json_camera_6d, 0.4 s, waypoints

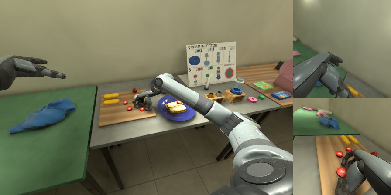R -26 71 693, -13 94 30, -86 -26 43, 22, tips 17 19 107, 26 73 108, 6 43 75, -13 41 66. L -309 -88 380, 45 -5 89, 83 39 -40, 96, tips 17 13 122, 29 -106 123, 6 -107 125, -18 -107 121. Base. Head -23 39. Camera 502, 0 -78 -63
{"right": {"position": [-0.026, 0.071, 0.693], "rotation": [-0.484, 0.206, -0.851, -0.865, -0.261, 0.429], "gripper": 0.022, "thumb": [0.017, 0.019, 0.107], "index": [0.026, 0.073, 0.108], "middle": [0.006, 0.043, 0.075], "ring": [-0.013, 0.041, 0.066]}, "left": {"position": [-0.309, -0.088, 0.380], "rotation": [0.325, -0.920, -0.219, 0.832, 0.389, -0.395], "gripper": 0.096, "thumb": [0.017, 0.013, 0.122], "index": [0.029, -0.106, 0.123], "middle": [0.006, -0.107, 0.125], "ring": [-0.018, -0.107, 0.121]}, "base": [0.000, 0.000, 0.000], "head": [-0.406, 0.683]}

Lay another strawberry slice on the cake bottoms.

{"right": {"position": [-0.026, 0.074, 0.694], "rotation": [-0.485, 0.204, -0.850, -0.865, -0.256, 0.432], "gripper": 0.014, "thumb": [0.017, 0.024, 0.107], "index": [0.026, 0.065, 0.109], "middle": [0.006, 0.043, 0.074], "ring": [-0.013, 0.041, 0.066]}, "left": {"position": [-0.310, -0.089, 0.381], "rotation": [0.325, -0.920, -0.219, 0.832, 0.388, -0.395], "gripper": 0.096, "thumb": [0.017, 0.013, 0.122], "index": [0.029, -0.106, 0.124], "middle": [0.006, -0.107, 0.125], "ring": [-0.018, -0.107, 0.121]}, "base": [0.000, 0.000, 0.000], "head": [-0.407, 0.683]}
